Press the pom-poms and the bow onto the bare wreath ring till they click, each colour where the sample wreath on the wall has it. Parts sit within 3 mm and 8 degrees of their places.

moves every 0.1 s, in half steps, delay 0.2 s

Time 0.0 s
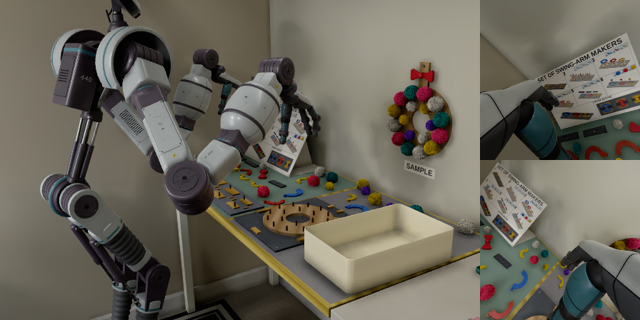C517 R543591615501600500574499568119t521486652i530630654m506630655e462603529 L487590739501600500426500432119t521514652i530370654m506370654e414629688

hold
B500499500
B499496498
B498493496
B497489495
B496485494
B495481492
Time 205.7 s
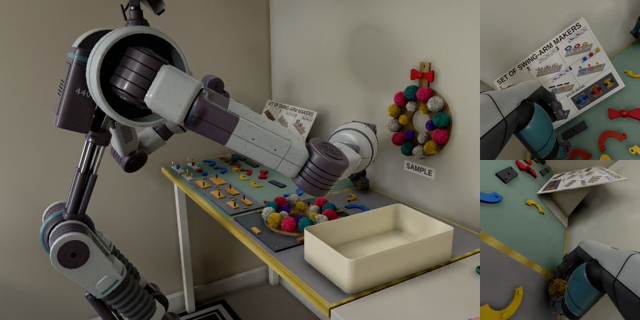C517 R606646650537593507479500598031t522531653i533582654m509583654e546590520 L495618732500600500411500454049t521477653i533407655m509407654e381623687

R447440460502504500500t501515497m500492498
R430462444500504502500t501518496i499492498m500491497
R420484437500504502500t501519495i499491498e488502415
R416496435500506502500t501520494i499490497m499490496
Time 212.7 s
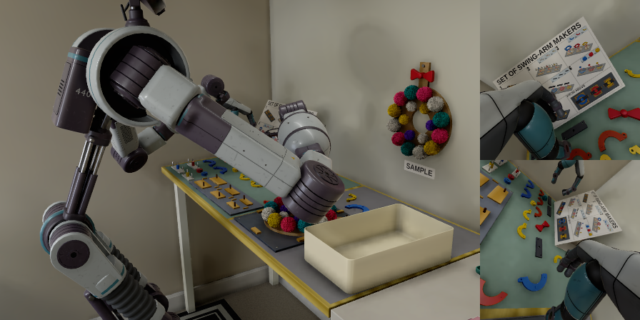C517 R548628640525597500499501600080t521508653i534609655m509608655e539598504 L495618732500600500411500454049t521477653i533407655m509407654e382623687

R491500608502506509500
R485500607502506509500
R477500605502506511500
R466498601502506511500
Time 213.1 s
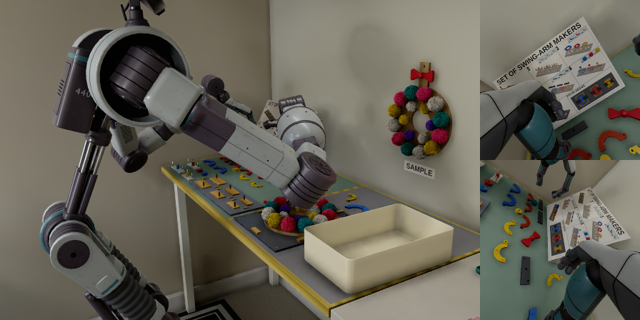C517 R546628664517598499503500600093t521501653i534615655m509615655e538600528 L495618732500600500411500454049t521477653i533407655m509407654e382623687

R453500594502506509500e476496589
R435502580502506509500
R420502566502506509500
R417512551502506509500
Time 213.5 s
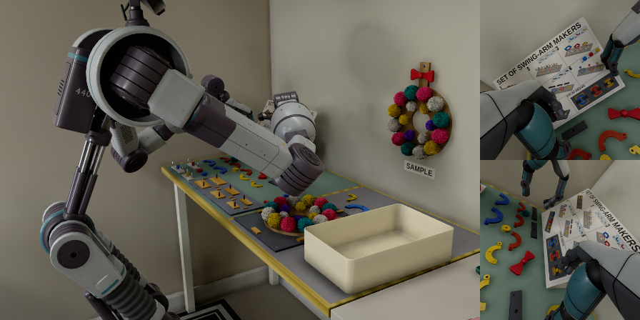C517 R539628686509600498508501600093t521501653i534615655m509615655e534599550 L495618732500600500411500454049t521477653i533407655m509407654e382623687

R424520541504506509500
R445528525
R471530512502502502500
R489522504
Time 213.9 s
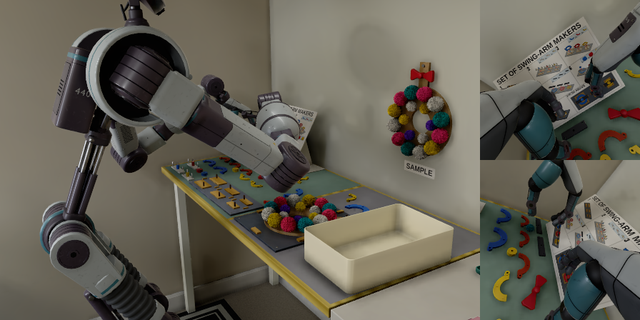C517 R521630698502600499512501599093t521501653i534615655m509615655e526603562 L495618732500600500411500454049t521477653i533407655m509407654e381623687

hold
hold
hold
R500518502
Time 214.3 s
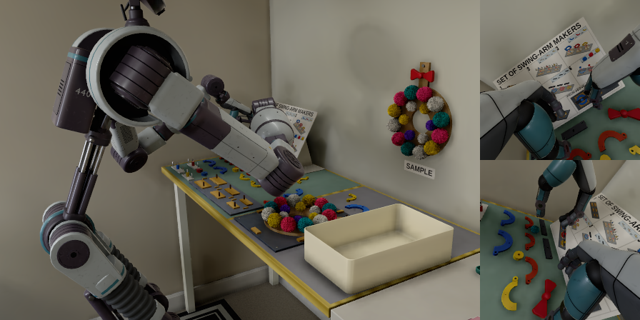C517 R517635700501600500513500599093t521501653i534615655m509615655e523605563 L495618732500600500411500454049t521477653i533407655m509407654e382623687

R497540505
R497558505
R500564502t500501500i500498500m500498500e488518491
R500556500t500504500i500495500m500495500
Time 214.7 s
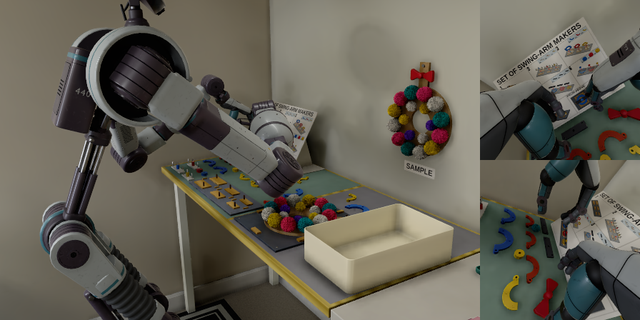C517 R517639700500600500513500599093t521501653i534615655m509615655e522607563 L495618732500600500411500454049t521477653i533407655m509407654e381623687

R500538498t500504500i500495500
R500518500t500504500i500495500m500495500
Rt500504500i500495500m500495500
R500506500500500502500t500504500i500495500m500495500
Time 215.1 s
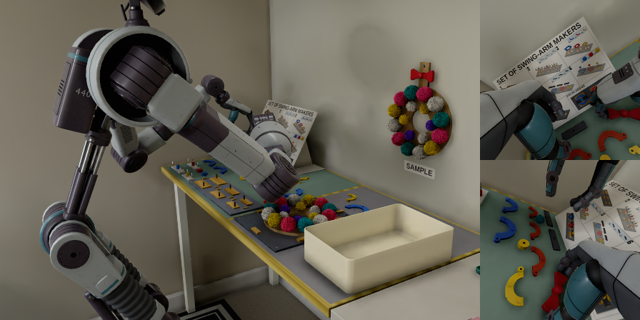C517 R517650701501600500513500599086t521504653i534611655m509611655e519610562 L495618732500600500411500454049t521477653i533407655m509407654e382623687

Rt500499500i500499500m500495500
Rm500495500
Rm500495500
hold
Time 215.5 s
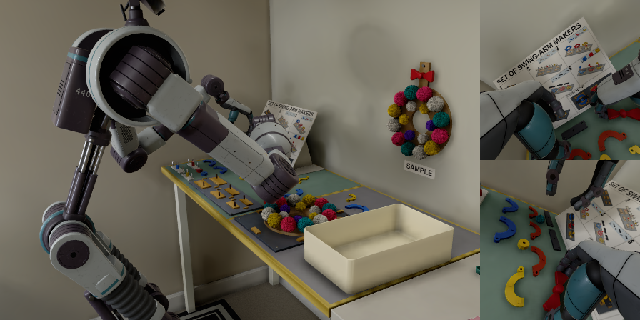C517 R517650701500600501513499599083t521505653i534608654m509608654e519610562 L495618732500600500411500454049t521477653i533407655m509407654e381623687

Rt500505500i500497500m500498500
Rt501516500i499492500m500493499
Rt502527499i499487500m500488499
R501502496t502529498i499485499m500485498
R500486498t502530498i499483499m500484498
R500464498
R502432500
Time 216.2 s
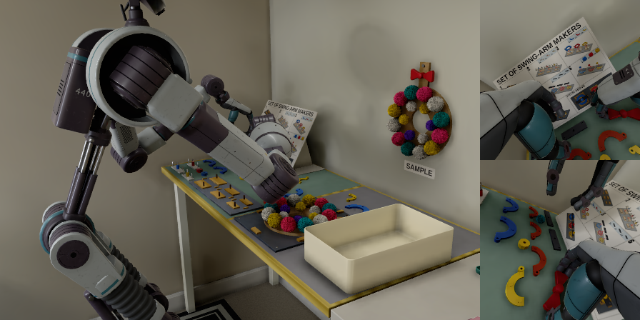C517 R517650701500600500513500599078t521507653i534606654m509606654e519610562 L495618732500600500411500454049t521477653i533407655m509407654e381623687

R503412497
R506398493e531462509
R509396488e533458507
R517396477e535460499
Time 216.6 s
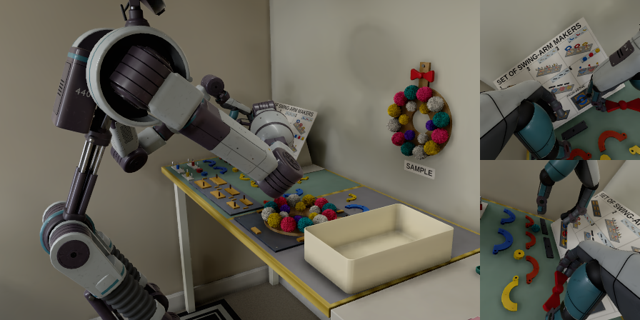C517 R517635700500600500513500599078t521507653i534606654m509606654e522607563 L495618732500600500411500454049t521477653i533407655m509407654e382623687

R526406465498502500500e536464487
R541434443
R555464426
R564490414500502502500
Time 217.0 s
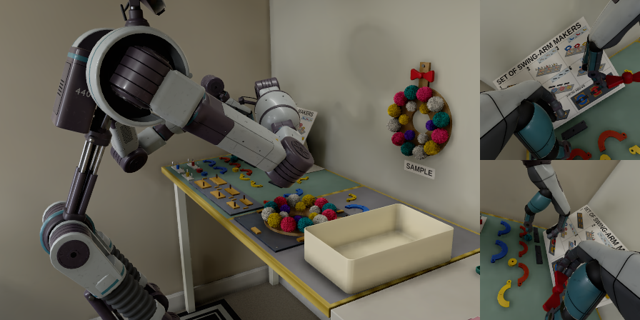C517 R522614694501600500514500599078t521507653i534606654m509606654e530599562 L495618732500600500411500454049t521477653i533407655m509407654e381623687

R567498410
R567502410
R564500412
R560502411
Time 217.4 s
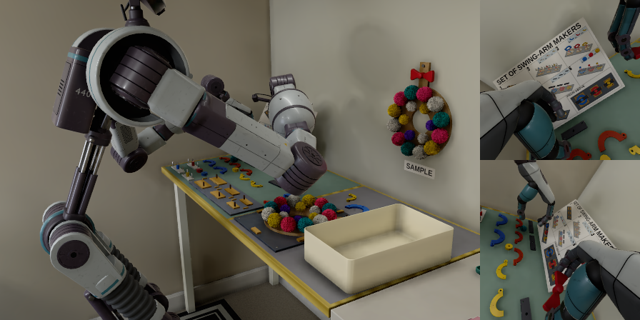C517 R535611675500600501515499599078t521507653i534606654m509606654e536598546 L495618732500600500411500454049t521477653i533407655m509407654e381623687

R559502408498502502500e518492410
R557500406
R555498406
R550502404
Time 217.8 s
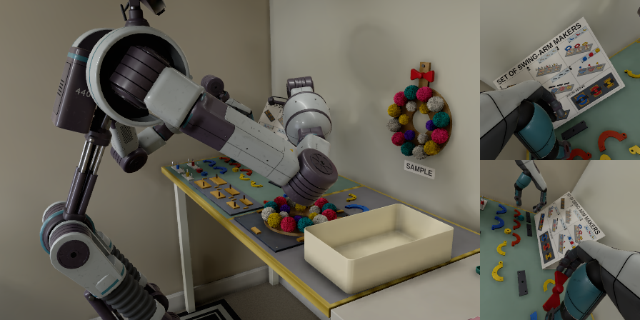C517 R548611656500600500515500599078t521507653i534606654m509606654e540598527 L495618732500600500411500454049t521477653i533407655m509407654e381623687

R548502402500502500500
R545500399
R541500398
R537500397
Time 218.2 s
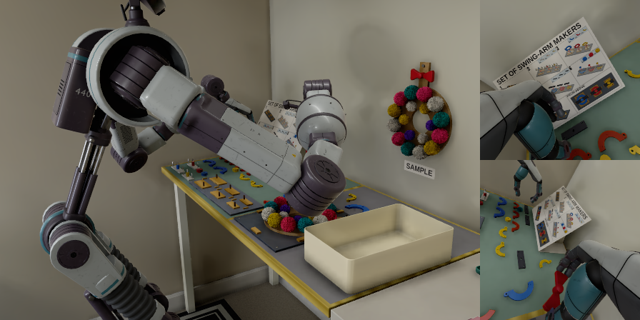C517 R559611635501600501516499599078t521507653i534606654m509606654e541596507 L495618732500600500411500454049t521477653i533407655m509407654e381623687

R535500397500502502500
R533502395
R529502394
R529500394498502502500
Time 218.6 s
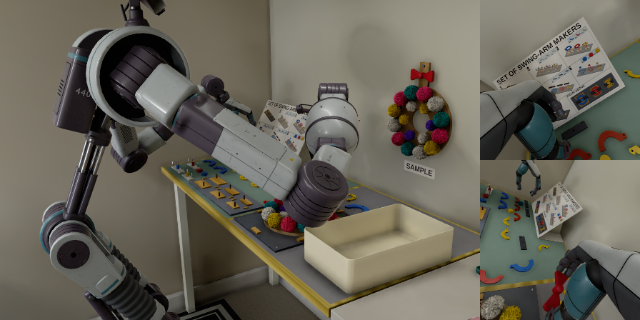C517 R567611613500600501517499599078t521507653i534606654m509606654e538593485 L495618732500600500411500454049t521477653i533407655m509407654e381623687

R529504396e473462406
R528518402
R526538409500502500500
R519570432
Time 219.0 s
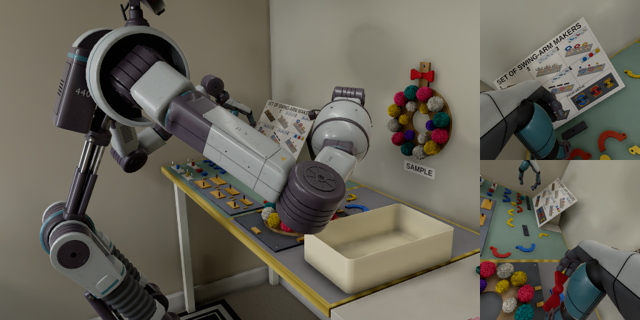C517 R573611590500600500518500598078t521507653i534606654m509606654e532587465 L495618732501600500411500454049t521477653i533407655m509407654e381623687

R511590457
R505598479
R505590489
R501568496
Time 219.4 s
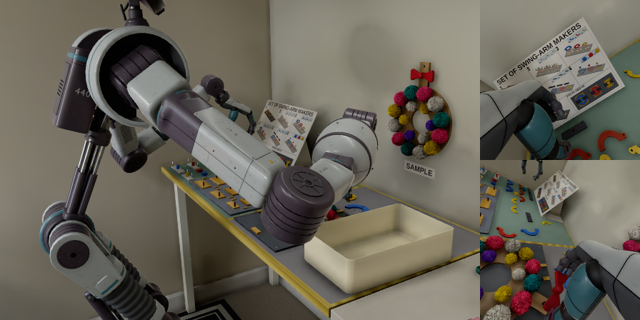C517 R576627577500600500518500598078t521507653i534606654m509606654e524585452 L495618732500600500411500454049t521477653i533407655m509407654e381623687

R498544498
R500522500
R500508500
hold
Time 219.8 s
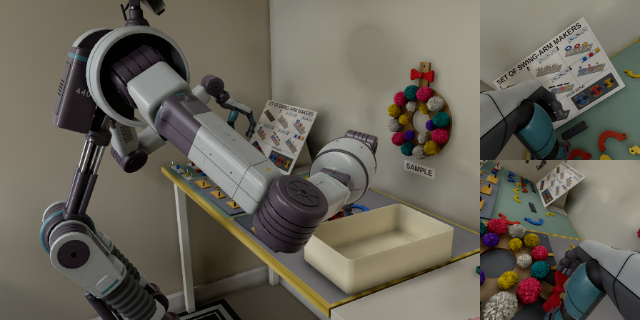C517 R577640576500600500518500598078t521507653i534606654m509606654e521589451 L495618732500600500411500454049t521477653i533407655m509407654e381623687

hold
R500500500500502500500
R503500503500504500500
R503504503
R502508502
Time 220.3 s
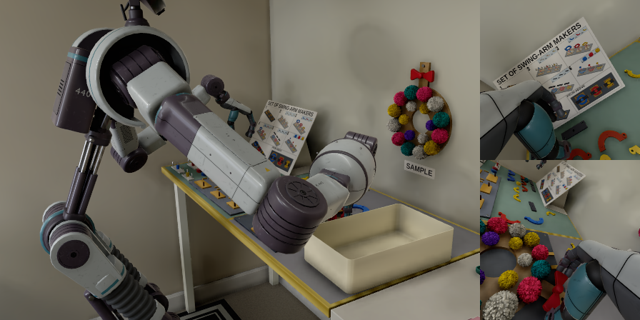C517 R577640576500600500519500598078t521507653i534606654m509606654e520590451 L495618732500600500411500454049t521477653i533407655m509407654e381623687

R500510500
R500508500
R500508500
R500510500
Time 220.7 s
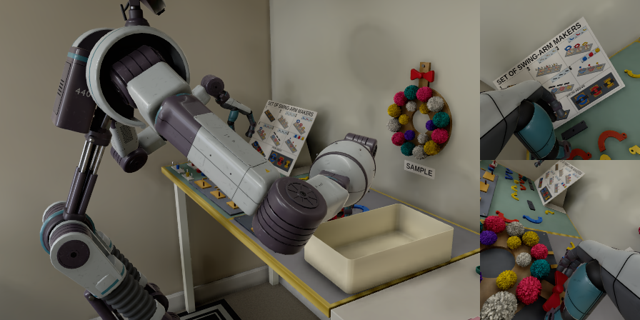C517 R577642576500600500520500598078t521507653i534606654m509606654e520591452 L495618732500600500411500454049t521477653i533407655m509407654e381623687

R500510500
R500510500
R500510500
R500510500
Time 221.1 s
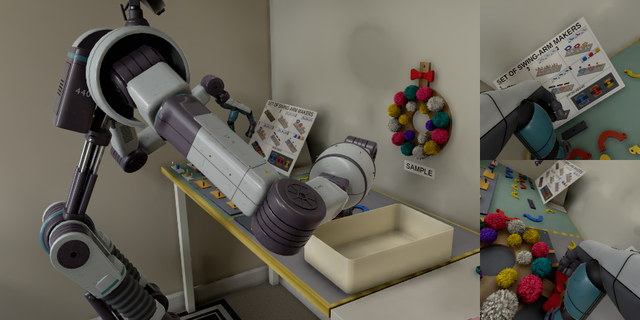C517 R577644577500600500520500598078t521507653i534606654m509606654e520591452 L495618732500600500411500454049t521477653i533407655m509407654e381623687

R500510500
R500510500
R500512500
hold
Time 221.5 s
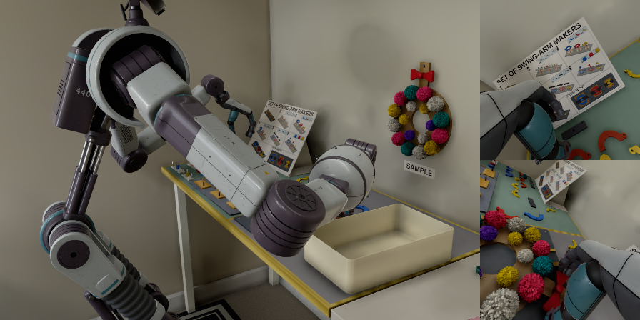C517 R577645577500600500520500598078t521507653i534605654m509606654e520592452 L495618732500600500411500454049t521477653i533407655m509407654e381623687

R500500500
hold
hold
hold
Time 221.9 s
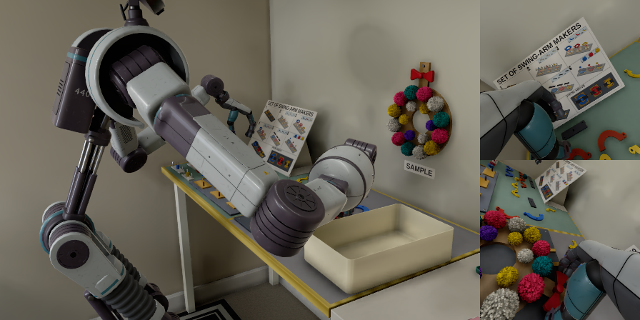C517 R577645577500600500520500598078t521507653i534605654m509606654e520592452 L495618732500600500411500454049t521477653i533407655m509407654e381623687

hold
hold
Rt503534496i498483499m499484498
Rt502526498i499487499m499488498
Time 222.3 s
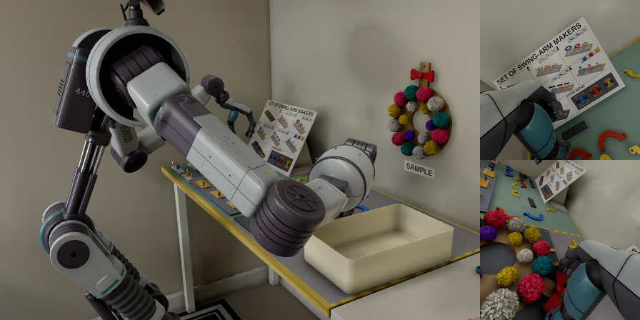C517 R577645577500600500520500598078t521507653i534605654m509605654e520592452 L495618732500600500411500454049t521477653i533407655m509407654e381623687

Rt501509500i500496500m500496500
Rt500499500i501500500m501500500
Ri500501500m501501500
Rt500500501m500501500
Rt500500501i500501500m500501500
Rt500498500i500503500m500503500
Ri500503500m500503500
R500498500m500502500
R500484500t500501500i500502500m500502500
R500470500t501501500i499497500m500498500
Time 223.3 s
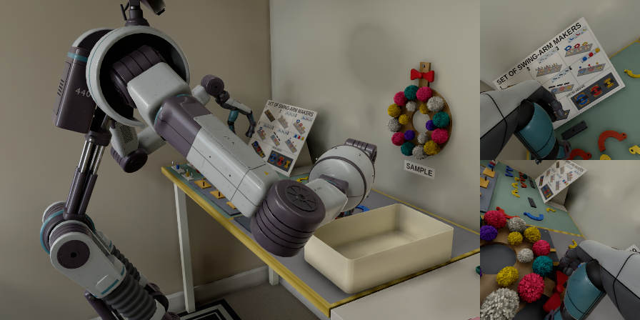C517 R577646577500600500520500598087t521502653i534610654m509610654e520592452 L495618732500600500411500454049t521477653i533407655m509407654e381623687

R500468500t501504500i499493500m500494500
R498476500t501507500i500490500m500491500
R498488500t500510500i500494500m500495500
Rt500511500i500496500m500495500
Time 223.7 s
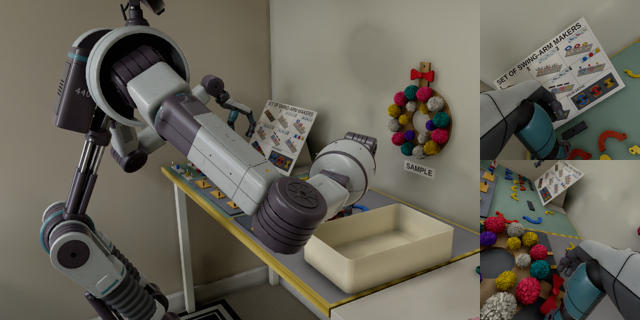C517 R577640577500600500520500598080t521505653i533605654m509606654e520590452 L495618732500600500411500454049t521477653i533407655m509407654e381623687

R500500500t500502500i500498500m500498500
Rt500509499i500492499m500493499
Rt500501500i500497500m500498500
Rt500503500i500496500m500496500
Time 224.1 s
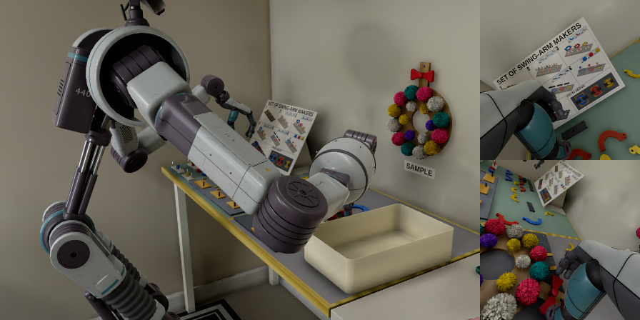C517 R577639576500600500520500598065t522514653i534599654m509601654e521590451 L495618732500600500411500454049t521477653i533407655m509407654e381623687

Rt500504500i500495501m500494501
Rt500508500i500491500m500491500
Rt500510500i500495500m500490500
Rt500510500i500495500m500495500
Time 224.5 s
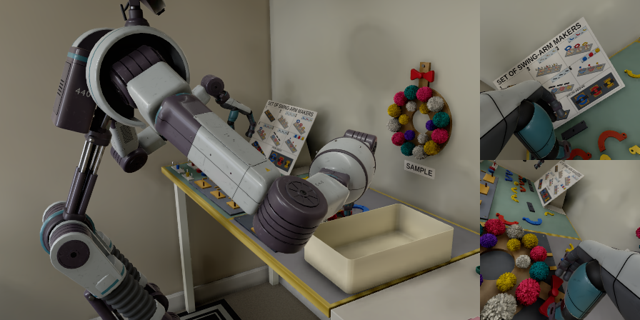C517 R577639576500600500520500598052t522520653i534592655m509593655e521590451 L495618732500600500411500454049t521477653i533407655m509407654e381623687

Rt500503500i500496500m500496500
Rt500503500i500497500
Rt500507498i500496499m500495499
Rt501518496i499492498m499491497
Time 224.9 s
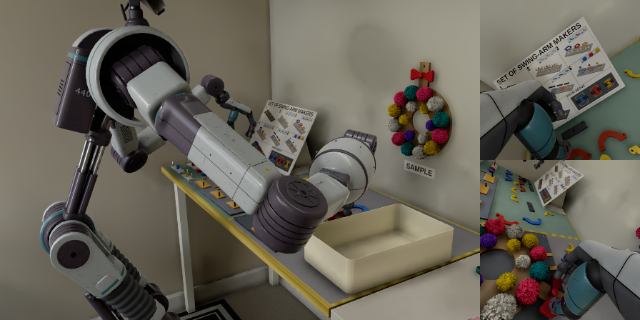C517 R577639576500600500520500598036t522529653i534585655m509585654e521590451 L495618732500600500411500454049t521477653i533407655m509407654e381623687

Rt500499500i500501500m500501500
Rt500502500i500499500m500499500
Rt499493502i500503501m500502502
R500502500t499501501i500497501m500497501
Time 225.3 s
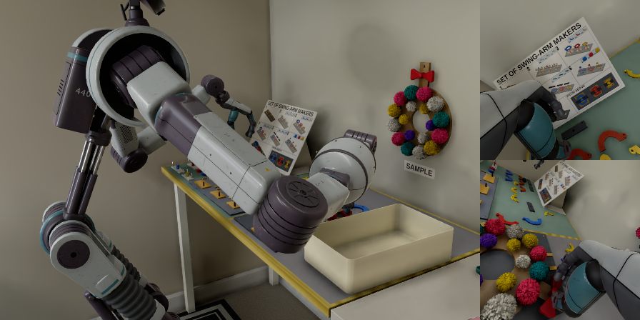C517 R577639576500600500520500598024t522537652i533582654m509581653e521590451 L495618732500600500411500454049t521477653i533407655m509407654e381623687

Rt500502501m500497501
Rt500504500i500496500m500495500
Rt500504500i500494500m500496500
Rt500504499i500497499m500498499
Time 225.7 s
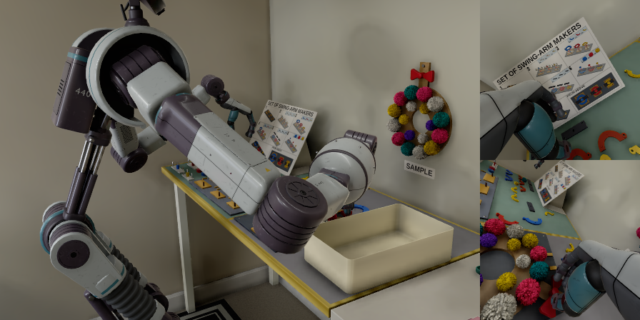C517 R577639576500600500520500598022t521537653i533580655m509579655e521590451 L495618732500600500411500454049t521477653i533407655m509407654e381623687

Rt501516496i499492498m500493497
R500502500t500501500i500498500m500497500
R500506500t500499501i500498501m500497501
R500510500t499497502i501498501m500498501
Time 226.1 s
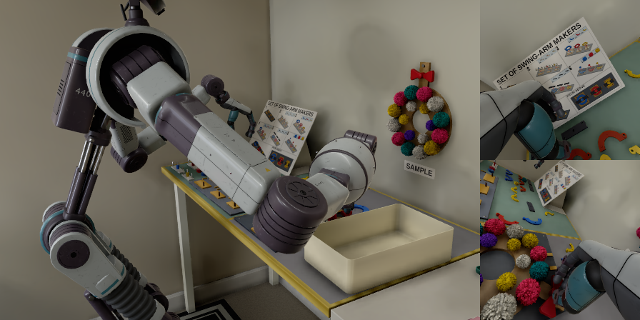C517 R577639576500600500520500598004t522547651i533572653m509572653e521590451 L495618732500600500411500454049t521477653i533407655m509407654e381623687

R500512500i500496500m500496500
R500512500t500503500i500495500m500496500
R500512500t500504500i500495500m500496500
R500512500t500499500i500495500m500496500
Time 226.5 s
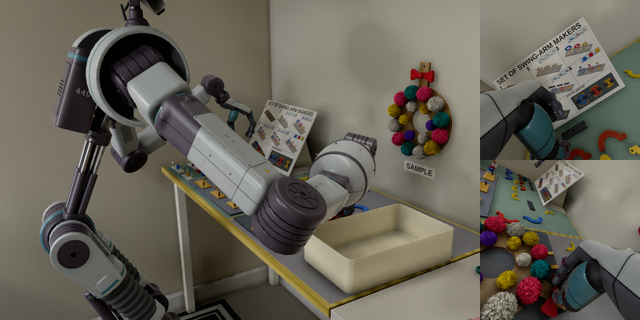C517 R577642576500600500520500598005t521544653i533570655m509569654e520590452 L495618732500600500411500454049t521477653i533407655m509407654e381623687

R500516500t501505499i499498499m500499499
R500522500
R498524500
R498528500
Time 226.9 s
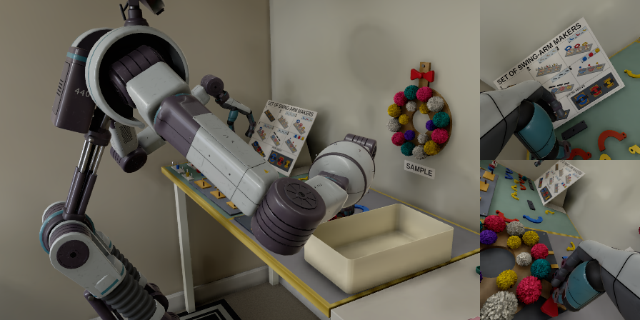C517 R577642576500600500520500598001t521545653i533567655m509566654e520591452 L495618732500600500411500454049t521477653i533407655m509407654e381623687

R500532500t501504499i500498499
R500536500
R500540502
R504504501 L506504501
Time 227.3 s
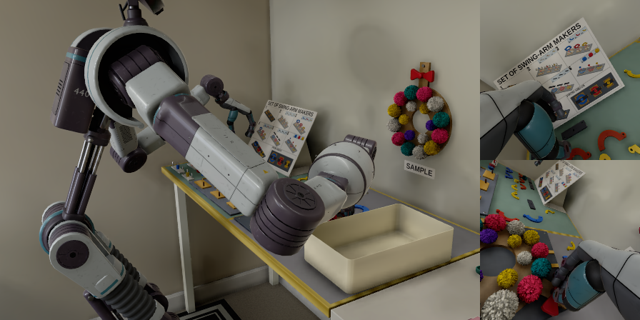C517 R577643576501600500520499598001t521546652i534568654m509567653e520591452 L495617732501600500411500454049t521477653i533407655m509407654e381623687

R502504500
hold
hold
hold
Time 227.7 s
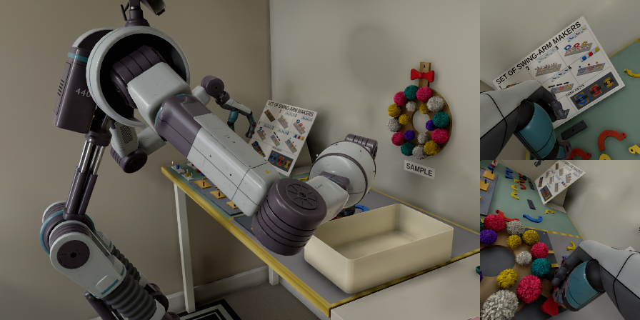C517 R577642576500600500520500598001t521546653i534568654m509567653e520591452 L495618732500600500411500454049t521477653i533407655m509407654e381623687

hold
R498504502
R498490502t500502500i500499500
R498472502t500499500i500501500
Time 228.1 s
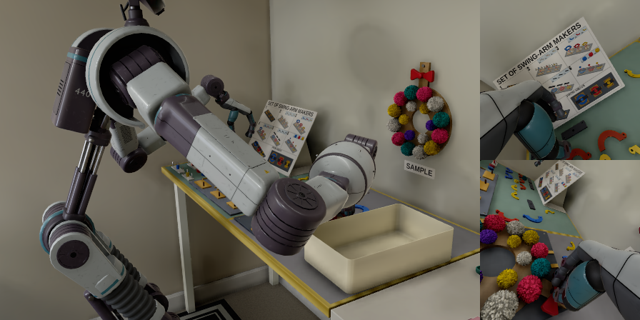C517 R577642576500600500520500598001t521547653i534568654m509567653e520591452 L495618732500600500411500454049t521477653i533407655m509407654e381623687

R495442503500494500500m500500499
R493422505500486500500i500501500m500501500
R490418508500482500500t500498500i500502500m500503500
R488426510500484500500t500494500i500507500m500508501
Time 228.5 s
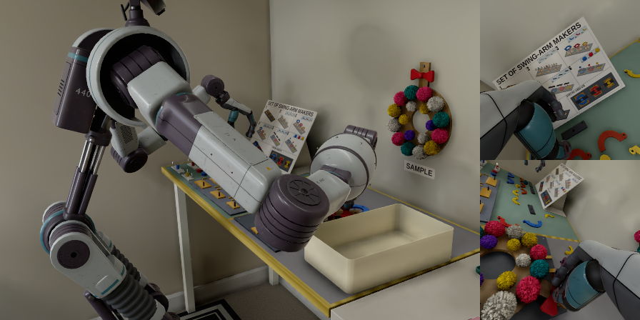C517 R577634577500600500517500599002t521546653i534569654m509567653e521589452 L495618732500600500411500454049t521477653i533407655m509407654e381623687

R490442506500488502500t500490501i500510500m500510501
R493462505500490502500t500488500i500511500m500512500 L500500500
R497482503t500488500i500511500m500511500
Rt500488500i500511500m500511500
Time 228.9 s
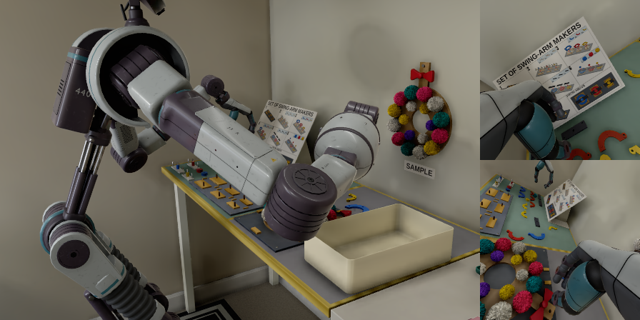C517 R574619578500600500507500600018t521538653i534577654m509577654e526584453 L495618732500600500411500454049t521477653i533407655m509407654e381623687

R500500500t500489500i500511500m500511500
Rt500489500i500511500m500511500
Rt500492500i500508500m500509500
hold
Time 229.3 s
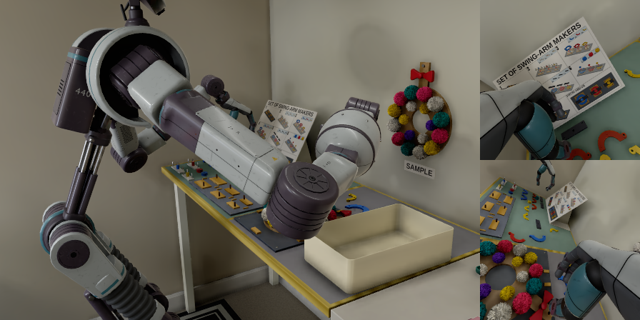C517 R574618579500600500505500600047t521524653i534592654m509591654e527584454 L495618732500600500411500454049t521477653i533407655m509407654e381623687

hold
hold
hold
hold
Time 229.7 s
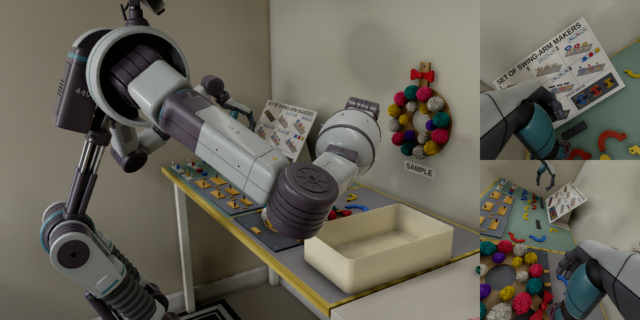C517 R574618579500600500505500600060t521518653i534598654m509598654e527584454 L495618732500600500411500454049t521477653i533407655m509407654e381623687

hold
hold
hold
hold
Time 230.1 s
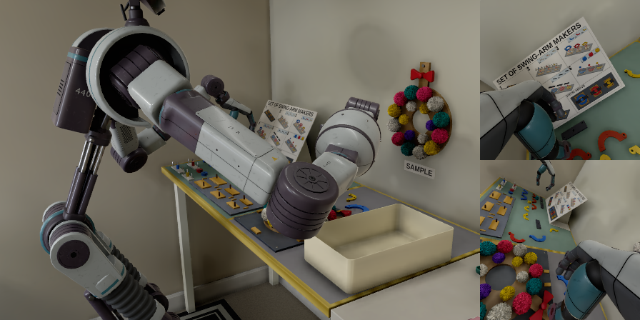C517 R574618579500600500505500600060t521518653i534598654m509599654e527584454 L495618732500600500411500454049t521477653i533407655m509407654e381623687

hold
hold
hold
hold
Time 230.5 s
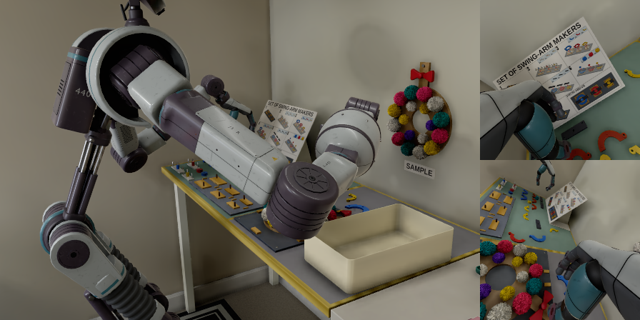C517 R574618579500600500505500600060t521518653i534598654m509599654e527584454 L495618732500600500411500454049t521477653i533407655m509407654e381623687

done
